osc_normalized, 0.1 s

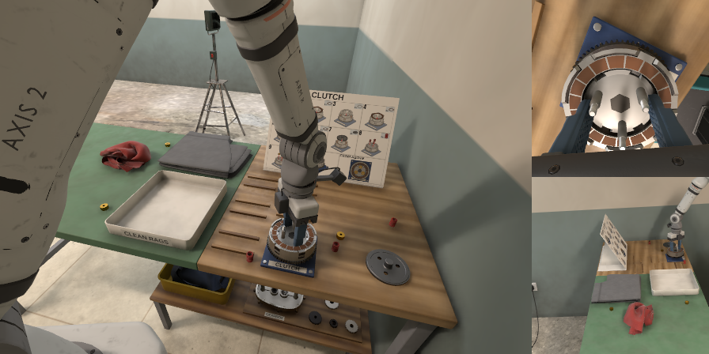R 380 -345 897, 0 -1 -100, -97 -23 0, 53. Base. Camera -28 -242 1333, 82 -7 -57, -7 -100 3

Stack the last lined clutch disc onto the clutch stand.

[0.000, 0.000, 0.000, 0.000, 0.000, 0.000, -0.02, 0.000, 0.000, 0.000]
